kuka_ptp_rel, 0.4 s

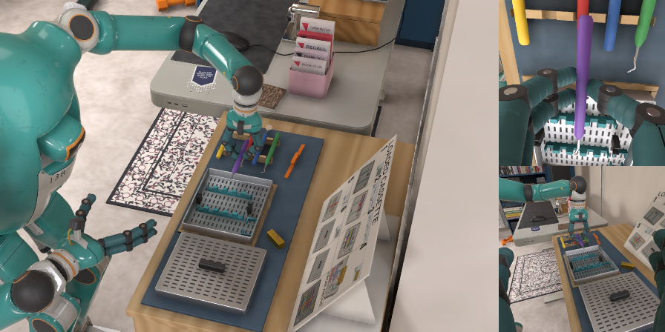R joints 23 46 26 121 124 -73 44, 402 -213 1046, 22 97 -7, 97 -22 -1, 126, tips 0 -75 146, 12 74 147, -12 74 147. L joints 65 62 -38 102 -103 101 50, 483 271 818, -7 -1 -100, 100 5 -7, 6, tips 0 12 145, 12 -11 147, -12 -11 147. Torso joints 420. Base. Camera 968 -1088 2110, -24 69 -68, 95 32 0

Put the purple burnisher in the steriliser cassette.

R: PTP_REL {A1 0.09, A2 0.09, A3 0.08, A4 0.13, A5 0.04, A6 0.08, A7 0.15}
L: PTP_REL {A1 10.80, A2 -13.51, A3 -7.36, A4 -10.68, A5 -3.39, A6 0.85, A7 4.74}
L: GRIP(0.0)
